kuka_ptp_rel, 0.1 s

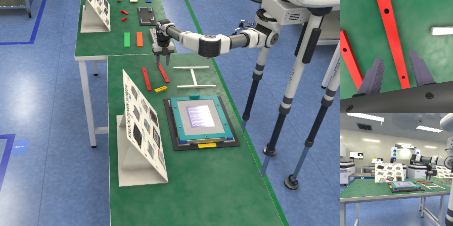R joints -24 97 99 102 85 79 11, 690 -227 859, 0 0 -100, -100 -2 0, 42. Torso joints 630. Base. Camera 1148 1335 1905, -24 -72 -65, -96 28 5

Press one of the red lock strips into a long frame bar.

PTP_REL {A1 0.07, A2 -0.44, A3 0.71, A4 0.08, A5 0.84, A6 -0.62, A7 -0.19}
